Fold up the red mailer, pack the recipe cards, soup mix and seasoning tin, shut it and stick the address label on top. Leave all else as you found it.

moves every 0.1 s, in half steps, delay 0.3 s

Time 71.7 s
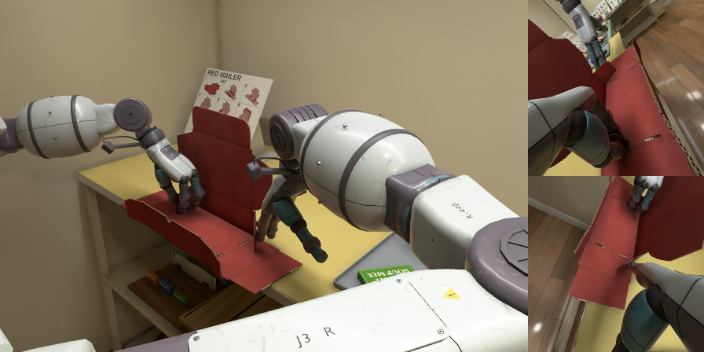C524 R511617426527591468465540585119t519463640i538676621m506690625e554559320 L448626495509599514413501548000t520455653i530438654m505433654e315584478

R454500510498504506500i500503496
R455498515497504508500i499504495
R456496517497504509500i499505494e489492532
R457494522497502509500i499504495e489494534
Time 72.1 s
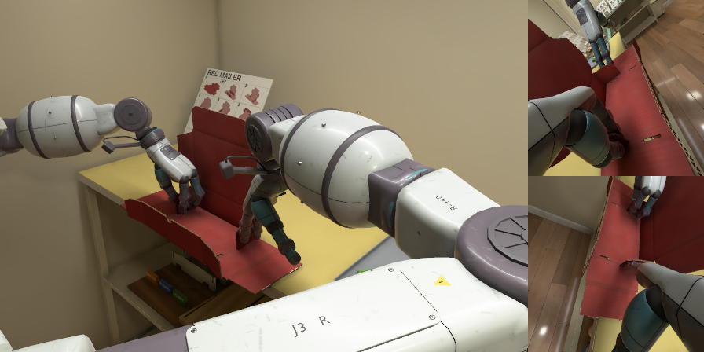C524 R501617427523591466468540586119t519463640i538676620m506690625e553558324 L448626495509599514413501548000t520455653i530438654m505433654e315584478

R463494528497502509500i499500500m501502498e487498538
R475496536497500509500i500497503m502503497e487504540
R492496544498496506500i501497504
R507498542499490504500i501498503m501503497
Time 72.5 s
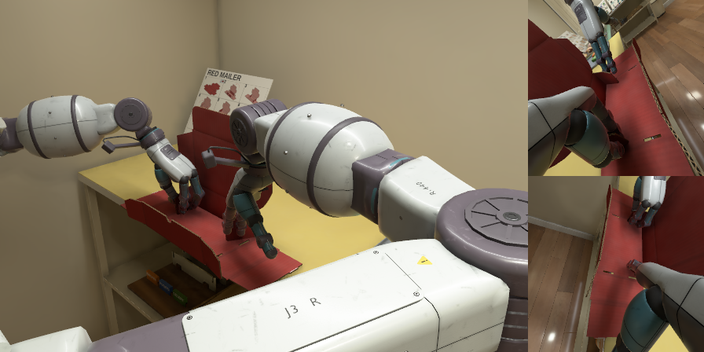C524 R493616431518591463468541586119t519463640i537681615m506688627e551557332 L448626495509599514413501548000t520455653i530438654m505433654e315584478

R520504536499486502500m499502498
R517502525m498500500
R506496508m496500499
R496468499m495502496
